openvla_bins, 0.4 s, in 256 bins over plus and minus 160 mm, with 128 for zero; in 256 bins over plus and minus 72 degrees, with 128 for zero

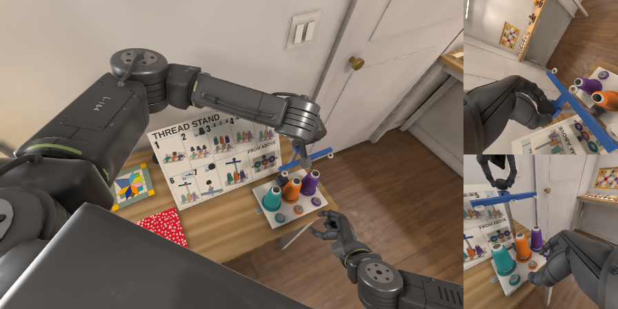R 231 183 575, -51 9 86, 62 -65 43, 24, tips 12 13 104, 12 64 105, 5 36 63, -8 34 55, -18 33 50. L 190 -36 579, -13 26 96, -93 30 -21, 24, tips 13 -20 105, 20 -56 105, 6 -56 105, -9 -36 47, -18 -35 43. Base. Head 23 56. Camera 738, 0 -56 -83

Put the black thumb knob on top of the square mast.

128 128 128 128 128 128 78 128 128 128 128 128 128 128 128 128 128 128 128 128 128 128 124 121 133 117 132 126 27 128 128 128 128 128 128 128 128 128 128 128 128 128 128 128 128 128 128 128 128
